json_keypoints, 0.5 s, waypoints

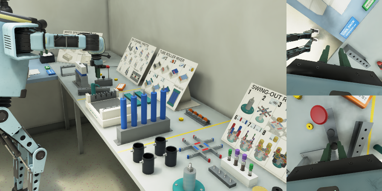R 535 -207 884, 0 -1 -100, -36 -93 1, 20. L 419 267 993, -1 1 -100, 100 1 -1, 30. Base. Camera -666 -1689 1508, 69 61 -38, 66 -75 0
{"right": {"points": [535.2, -205.6, 1004.3, 542.6, -187.8, 884.2, 528.0, -225.6, 884.5]}, "left": {"points": [420.1, 266.0, 1112.9, 443.7, 267.2, 992.6, 393.4, 266.5, 993.2]}, "base": [0.0, 0.0, 0.000]}

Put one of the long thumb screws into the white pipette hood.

{"right": {"points": [549.6, -167.5, 1087.5, 553.2, -159.1, 967.5, 546.0, -177.8, 967.6]}, "left": {"points": [419.8, 266.1, 1113.1, 443.5, 267.3, 992.8, 393.2, 266.6, 993.5]}, "base": [0.1, -0.2, 0.000]}
